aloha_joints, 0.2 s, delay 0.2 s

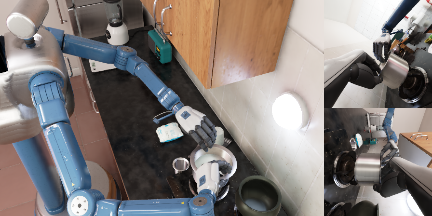R joints 2 64 23 72 -55 80 52, 664 -742 253, 80 15 -58, -1 97 25, 0, tips 22 58 176, 31 75 178, 6 84 177, -18 75 173, -39 78 155. L joints 70 -15 -83 69 36 -20 12, 667 -569 262, 41 -55 -72, 3 80 -60, 4, tips 22 -58 176, 31 -83 178, 6 -85 177, -18 -80 173, -39 -83 155. Torso joints 444. Camera 183 -1382 1406, 24 68 -70, 93 -36 -3
[1.229, -0.257, -1.442, 1.209, 0.626, -0.343, 0.207, 0.03, 0.022, -0.058, 0.176, 0.031, -0.083, 0.178, 0.006, -0.085, 0.177, -0.018, -0.080, 0.173, -0.039, -0.083, 0.155, 0.032, 1.115, 0.403, 1.261, -0.960, 1.397, 0.911, 0.00, 0.022, 0.058, 0.176, 0.031, 0.075, 0.178, 0.006, 0.084, 0.177, -0.018, 0.075, 0.173, -0.039, 0.078, 0.155, 0.444]

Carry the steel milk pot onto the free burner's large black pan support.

[1.214, -0.251, -1.461, 1.228, 0.542, -0.348, 0.259, 0.00, 0.023, -0.081, 0.167, 0.029, -0.069, 0.173, 0.006, -0.079, 0.175, -0.018, -0.080, 0.173, -0.039, -0.083, 0.155, -0.019, 1.082, 0.448, 1.282, -0.967, 1.381, 0.881, 0.00, 0.022, 0.078, 0.168, 0.028, 0.056, 0.170, 0.006, 0.079, 0.174, -0.018, 0.075, 0.173, -0.039, 0.078, 0.155, 0.445]
